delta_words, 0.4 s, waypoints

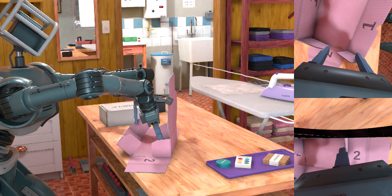R 37 491 1624, 31 94 13, 5 12 -99, 0. L -14 495 1865, 0 98 -18, -100 0 2, 82. Base. Camera 577, -1 20 98, 100 3 0

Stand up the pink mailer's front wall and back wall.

R right 1 up 14 near 1 tipaway 0 open 1 L right 1 down 6 ccw 1 B500500500
